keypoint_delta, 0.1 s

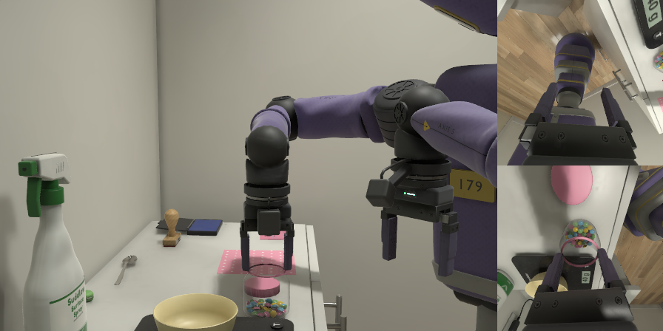R 28 268 792, 0 100 0, 100 0 5, 54. L 208 210 637, 0 100 0, -65 0 76, 68. Camera 352, 0 15 99, 100 0 0

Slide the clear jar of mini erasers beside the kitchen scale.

R500503500506499500494499500 L500500500500500500500500500
